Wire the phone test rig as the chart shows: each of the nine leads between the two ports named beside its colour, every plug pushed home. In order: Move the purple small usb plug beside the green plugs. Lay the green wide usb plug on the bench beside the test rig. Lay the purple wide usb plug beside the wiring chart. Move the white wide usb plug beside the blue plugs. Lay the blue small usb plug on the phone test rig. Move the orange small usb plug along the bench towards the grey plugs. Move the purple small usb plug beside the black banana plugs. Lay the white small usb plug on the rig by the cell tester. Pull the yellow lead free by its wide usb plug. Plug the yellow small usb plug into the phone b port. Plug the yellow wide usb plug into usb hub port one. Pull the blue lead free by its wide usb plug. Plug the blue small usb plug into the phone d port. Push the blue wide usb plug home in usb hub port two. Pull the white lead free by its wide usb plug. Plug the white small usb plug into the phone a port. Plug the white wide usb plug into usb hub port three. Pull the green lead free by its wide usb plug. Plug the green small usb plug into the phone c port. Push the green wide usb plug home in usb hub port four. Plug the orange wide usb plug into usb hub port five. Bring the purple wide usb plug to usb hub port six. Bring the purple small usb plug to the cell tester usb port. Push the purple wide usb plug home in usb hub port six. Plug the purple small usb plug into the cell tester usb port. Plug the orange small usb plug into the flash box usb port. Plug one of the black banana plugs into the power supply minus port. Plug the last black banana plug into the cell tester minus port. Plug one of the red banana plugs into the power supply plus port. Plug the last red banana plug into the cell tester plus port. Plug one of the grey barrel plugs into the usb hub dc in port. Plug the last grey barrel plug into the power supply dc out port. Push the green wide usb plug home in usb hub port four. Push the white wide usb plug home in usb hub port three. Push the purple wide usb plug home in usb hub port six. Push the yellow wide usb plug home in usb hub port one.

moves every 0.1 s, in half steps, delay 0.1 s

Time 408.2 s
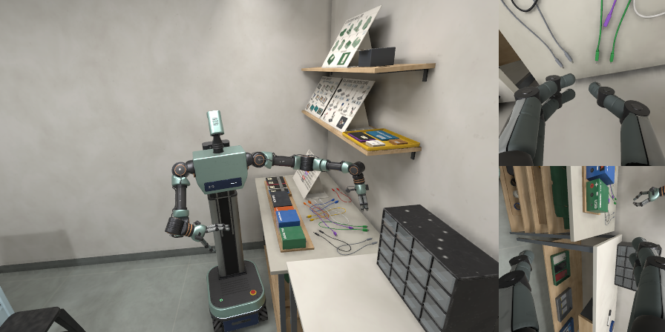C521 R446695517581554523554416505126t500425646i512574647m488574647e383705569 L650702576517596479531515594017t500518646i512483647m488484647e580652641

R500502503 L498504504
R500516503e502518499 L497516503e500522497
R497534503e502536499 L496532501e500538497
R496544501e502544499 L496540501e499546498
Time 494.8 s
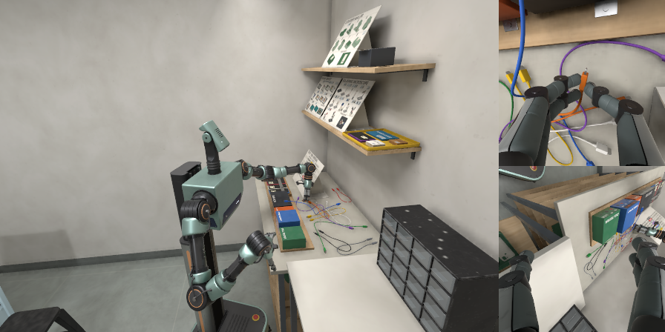C521 R509692484525571566502431572126t500425646i512574647m488574647e436704441 L583729661484596478504523597002t500511645i512492647m488492646e515670653

L497486481500466516500
L499488480500464516500
L498488478503464516500
L498488478504466515500
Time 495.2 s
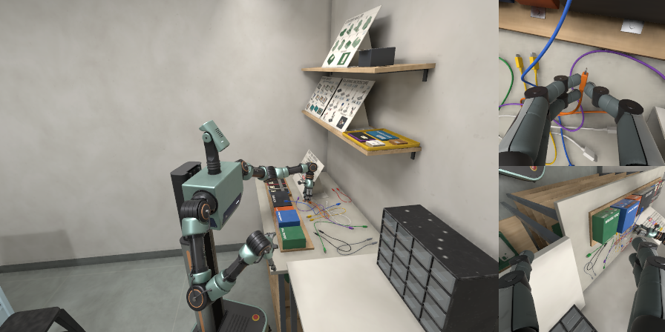C521 R509692484525571566502431572126t500425646i512574647m488574647e436704441 L583727657480594473477522595002t500511645i512492647m488492646e518670650

L498490476506466513500
L497492474507464512500
L497494471509462511500
L497494471509466508500
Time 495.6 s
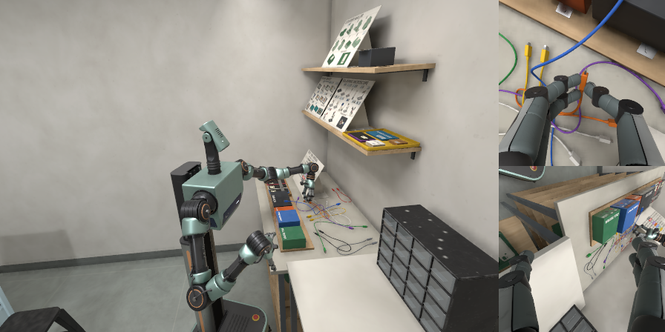C521 R509692484525571566502431572126t500425646i512574647m488574647e436704441 L583725652478593472451514586002t500511645i512492647m488492646e519671649

L497496481505478503500
hold
hold
hold
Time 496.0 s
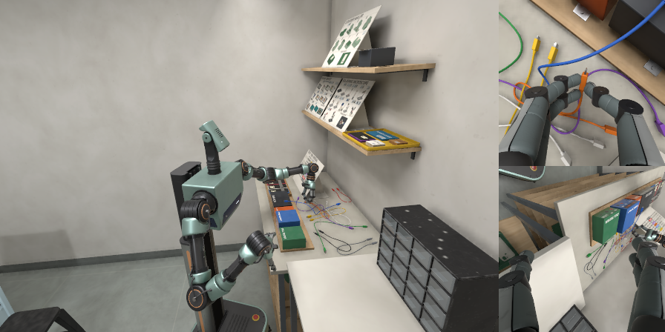C521 R509692484525571566502431572126t500425646i512574647m488574647e436704441 L583725649479594473440510579002t500511645i512492647m488492646e517672650

L497496484504486502500
L498498470509470505500
L499498464512464505500
L499498462511464504500
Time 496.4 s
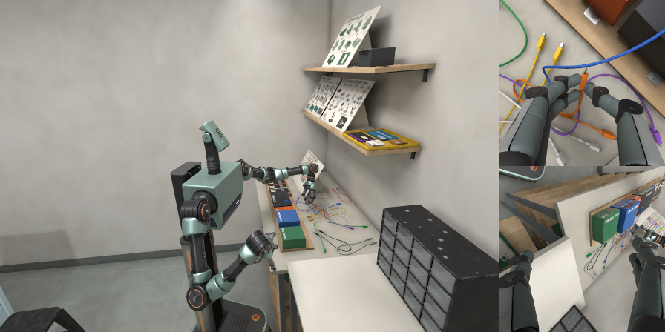C521 R509692484525571566502431572126t500425646i512574647m488574647e436704441 L583725645480595474429505571002t500511645i512492647m488492646e516672651

L501498460511464504500
L504500458513462503500
L506500454511462501500
L504500452511464501500
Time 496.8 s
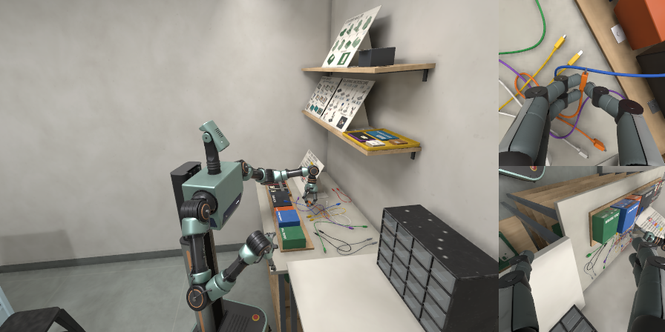C521 R509692484525571566502431572126t500425646i512574647m488574647e436704441 L585726637485596478413498549002t500511645i512492647m488492646e514675651

L505502449511464501500
L509502445512464498500
L513502437512462498500
L516502432512462498500
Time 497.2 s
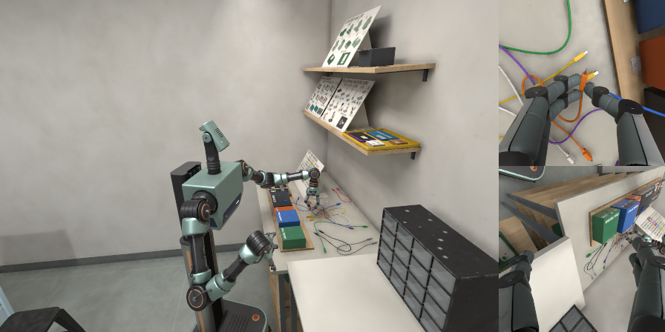C521 R509692484525571566502431572126t500425646i512574647m488574647e436704441 L587726626490598483403495524002t500511645i512492647m488492646e514679647

L521504422512464495500
L529506416513464494500
L535508417512466495500
L542508419511468494500
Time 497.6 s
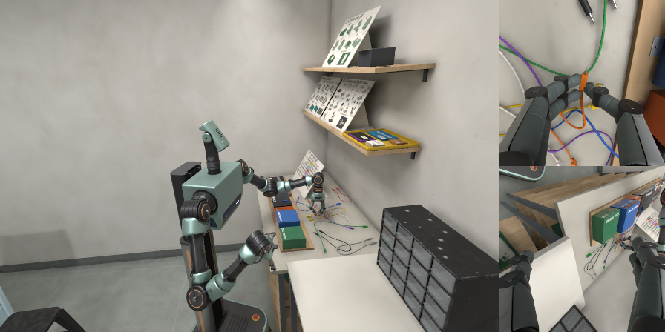C521 R509692484525571566502431572126t500425646i512574647m488574647e436704441 L593728610496599490400496497002t500511645i512492647m488492646e518688634

L544508422511472494500
L545510423509476495500
L544510424508480494500
L539510428506486495500
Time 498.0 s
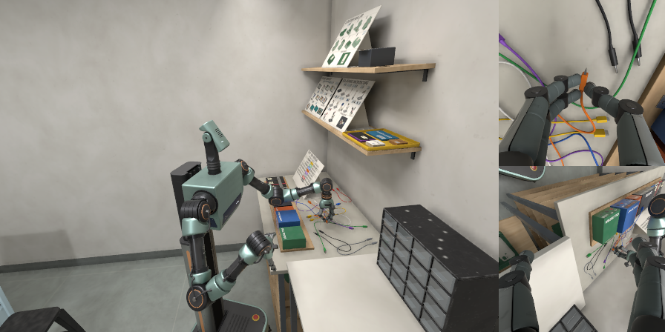C521 R509692484525571566502431572126t500425646i512574647m488574647e436704441 L602731593501600496403500477002t500511645i512492647m488492646e525692613

L535510429505492496500
L532510432505496496500
L530510436
L528510440502500496500
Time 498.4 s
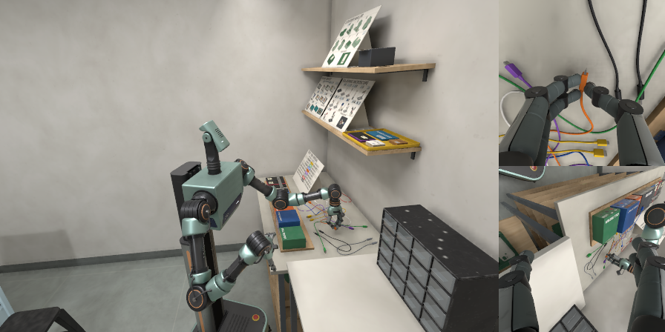C521 R509692484525571566502431572126t500425646i512574647m488574647e435704441 L610733579503600500404503472001t500511645i512492647m488492646e531690597

L525516448502500496500
L519520458
L511514475502498499500
R498498501
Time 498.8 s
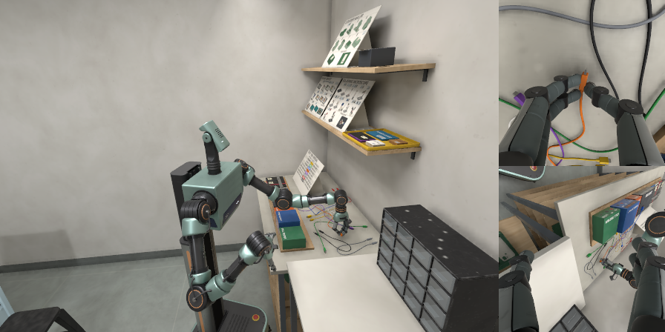C521 R509692484525571566502431572126t500425646i512574647m488574647e435704441 L615737568505600501404505472001t500511645i512492647m488492646e535684587

hold
hold
hold
hold
L498498501
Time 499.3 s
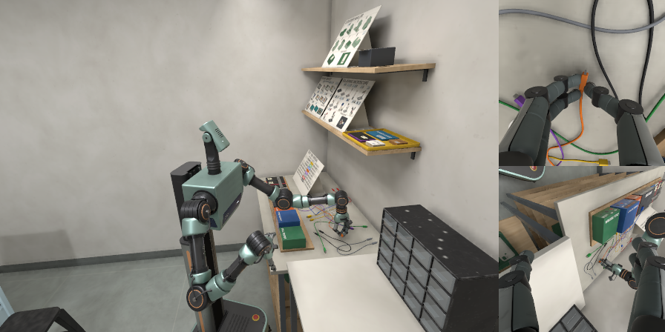C521 R509692484525570566502431572126t500425646i512574647m488574647e436704441 L616737568505600502404505471001t500511645i512492647m488492646e535684586

L498498504
hold
hold
hold
L497506500
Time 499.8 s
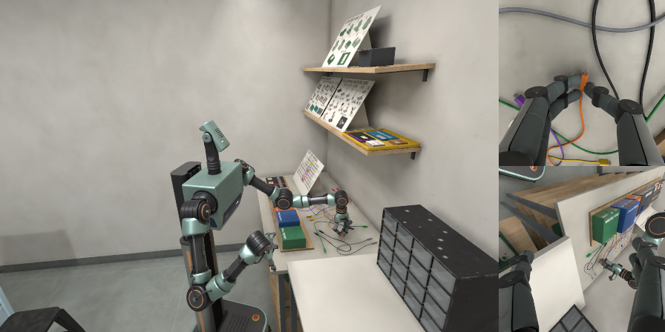C521 R509692484525570566502431572126t500425646i512574647m488574647e436704441 L616738568505600502404505471001t500511645i512492647m488492646e535684586

L497514500
L497518500
L498516501
L498508501
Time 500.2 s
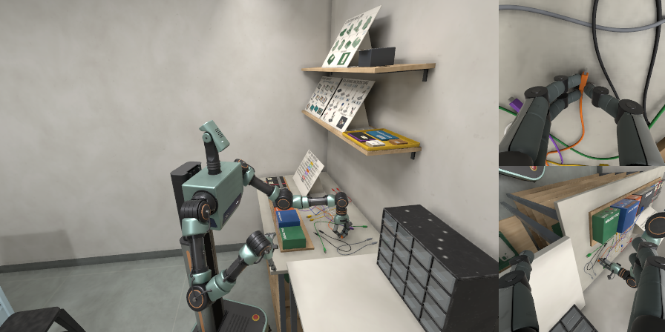C521 R509692484525570566502431572126t500425646i512574647m488574647e436704441 L616741568505600502404505471001t500511645i512492647m488492646e535684586

L498504501
hold
hold
hold
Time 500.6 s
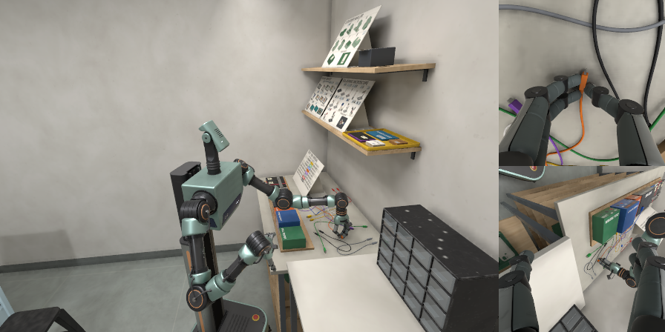C521 R509692484525570566502431572126t500425646i512574647m488574647e436704441 L616741568505600502404505471001t500511645i512492647m488492646e535683585

Lt500490496i500508496m500506497
Lt500497498i500502498m500500499
Lt500504500i500495499m500494500
Lt500506501i500493500m500492501
Lt500507501i500493500m500492501
Lt500507501i500495500m500496500
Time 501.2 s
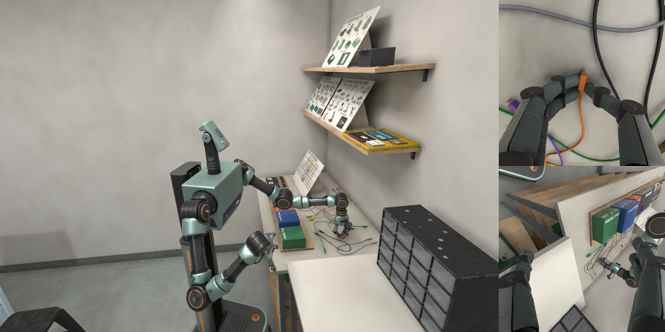C521 R509692484525570566502431572126t500425646i512574647m488574647e436704441 L616741568505600502404505471007t500512644i512488646m488488646e535683585

Lt500508502i500498500m500499500
hold
Lt500507502
Lt500507502
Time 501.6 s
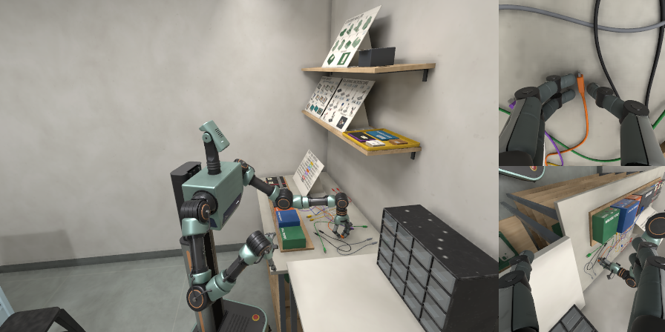C521 R509692484525570566502431572126t500425646i512574647m488574647e436704441 L616741568505600502404505471014t500515644i512484647m488484647e535683585

hold
Lt500506502
hold
L496494501t500506502m500499500
L496476501
L496450501
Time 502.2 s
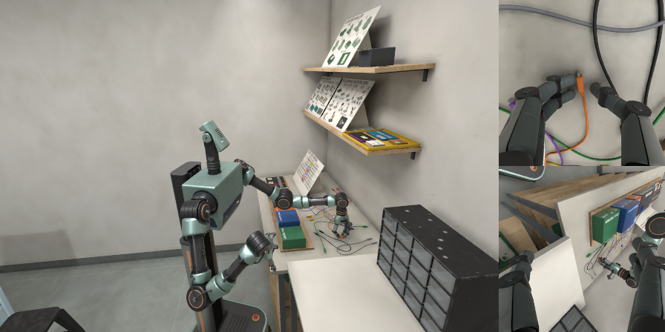C521 R509692484525570566502431572126t500425646i512574647m488574647e436704441 L616740568505600502404505471020t500521646i512484647m488484647e535683586

L498428501t500497500
L501432504500506500500t500496499
L505454509502518499500t500496499
L510476512503528497500
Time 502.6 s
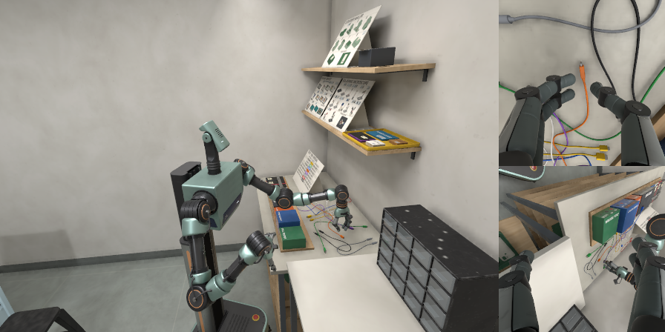C521 R509692484525570566502431572126t500425646i512574647m488574647e436704441 L616728569505600502404506474019t500519646i512484647m488483647e536682586

L513490515505534496500
L514492517505538496500
L511494517505538496500
L513494515505538496500
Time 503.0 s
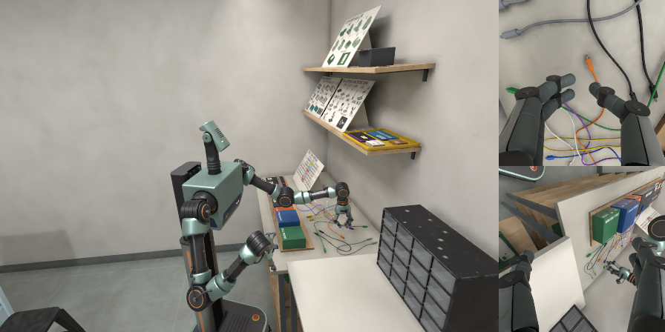C521 R510692484525570566502431572126t500425646i512574647m488574647e436704441 L619726572508600503400508500018t500518646i512484647m488483647e538681587

L513496515505538496500
L513494515505538496500
L510494515505538496500
L510496515505538496500
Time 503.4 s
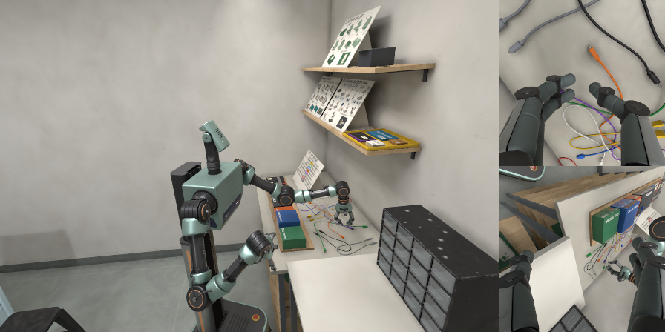C521 R509692484525570566502431572126t500425646i512574647m488574647e436704441 L623725575512599504404510527018t500518646i512484647m488483647e538680589

L510496515505538496500
L510496512505536496500
L510496512505536496500
L509496514506538498500
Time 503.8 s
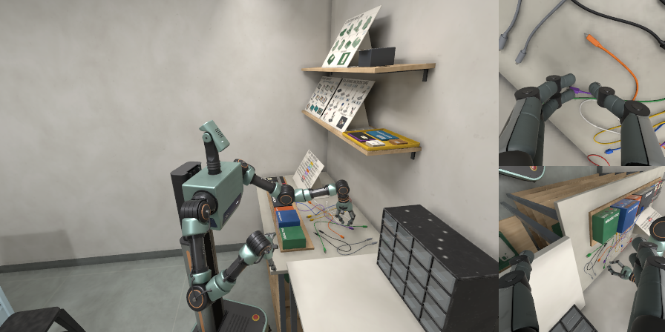C521 R509692484525571566502431572126t500425646i512574647m488574647e436704441 L625725578515599503416511553018t500518646i512484647m488483647e539679590

L509496514506538498500
L510498512505536496500
L510498512506538495500
L507496512506538495500
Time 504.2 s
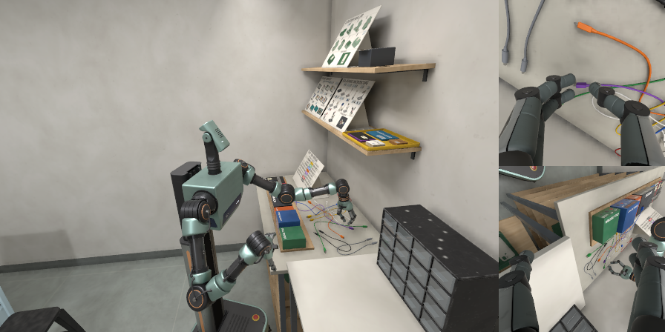C521 R509692484525570566502431572126t500425646i512574647m488574647e436704441 L628724580518598503434510574018t500518646i512484647m488483647e539678592

L506496511505536496500
L507496512506536498500
L507496512506538498500
L506496511505538496500
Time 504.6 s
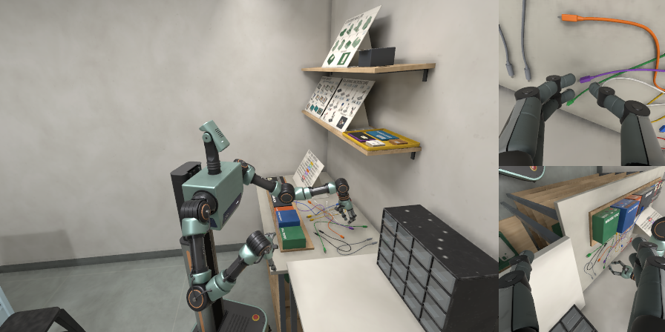C521 R509692484525571566502431572126t500425646i512574647m488574647e436704441 L630724583521598502456508590018t500518646i512484647m488483647e540678594

L505498509506538495500
L505498509506538495500
L508496509507536496500
L508496509507536496500
